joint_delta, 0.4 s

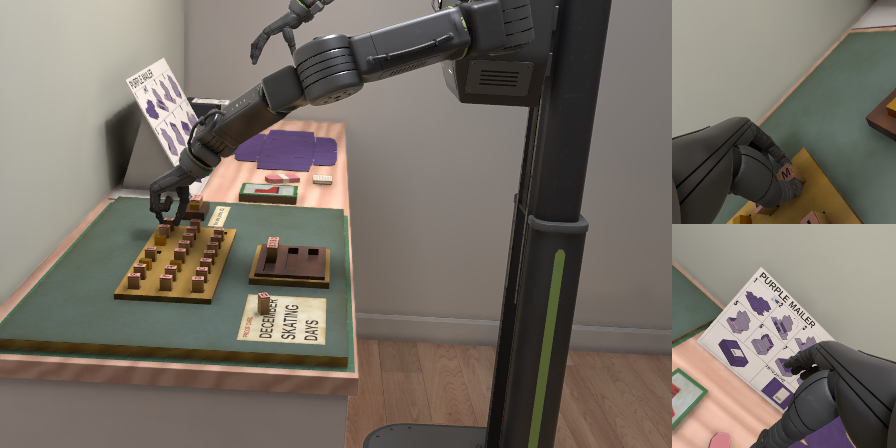R joints -15 133 -7 122 78 -22 59, 475 -353 1100, 0 0 -100, 100 0 0, 81, tips 13 -10 103, 18 89 104, 3 90 105, -11 90 102, -24 88 86. L joints 75 22 -111 67 45 -39 71, 639 111 848, 0 0 -100, -100 8 0, 6, tips 13 -26 105, 13 -52 106, 5 -37 62, -9 -34 55, -18 -33 49. Torso joints 798. Base. Camera 359 1654 1343, -2 -95 -30, -100 0 6

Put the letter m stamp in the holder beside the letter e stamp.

R499498500501494499504500 L526512490532512487506494t501487496i502512496m500500496r500500496l501500498 T501 B500500500
